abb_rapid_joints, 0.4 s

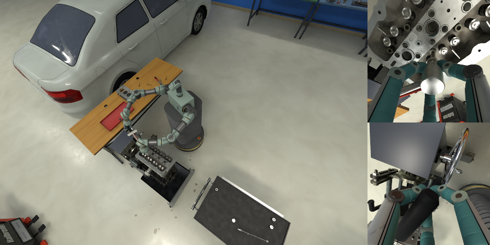R joints 100 28 -102 68 118 -87 -118, 673 -205 956, 26 4 -96, -96 -6 -26, 3, tips 0 -13 148, 9 5 146, -4 -2 143. L joints 91 22 -76 56 119 -118 -16, 666 201 978, 12 -1 -99, -1 100 -1, 15, tips 0 24 146, 11 -4 146, -10 -2 146. Torso joints 321. Base. Camera 572 947 2515, -25 -43 -87, -78 62 -9
T_ROB_R: MoveAbsJ [99.8,28.4,-101.6,68.1,118.2,-87.4,-118.2], vmax, fine, tool0;
T_ROB_R: g_MoveTo 3.1;
T_ROB_R: Set_thumb [0.0,-13.2,147.8];
T_ROB_R: Set_index [8.9,5.5,146.4];
T_ROB_R: Set_middle [-4.4,-2.4,143.0];
T_ROB_L: MoveAbsJ [91.2,22.2,-76.4,56.3,119.2,-118.2,-16.3], vmax, fine, tool0;
T_ROB_L: g_MoveTo 14.6;
T_ROB_L: Set_thumb [0.0,24.2,145.6];
T_ROB_L: Set_index [10.6,-4.4,145.5];
T_ROB_L: Set_middle [-10.0,-2.4,145.6];
Set_torso [320.8];
Set_base [0.0,0.0,0.0];

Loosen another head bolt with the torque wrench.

T_ROB_R: MoveAbsJ [102.5,30.9,-102.7,74.4,118.7,-88.4,-110.1], vmax, fine, tool0;
T_ROB_R: g_MoveTo 7.7;
T_ROB_R: Set_thumb [0.0,-2.8,142.8];
T_ROB_R: Set_index [8.2,5.8,146.4];
T_ROB_R: Set_middle [-8.1,-22.2,137.4];
T_ROB_L: MoveAbsJ [91.8,24.1,-76.1,61.3,119.5,-118.4,-16.1], vmax, fine, tool0;
T_ROB_L: g_MoveTo 27.6;
T_ROB_L: Set_thumb [-1.0,-11.5,124.2];
T_ROB_L: Set_index [-19.7,15.4,116.9];
T_ROB_L: Set_middle [17.9,23.3,115.5];
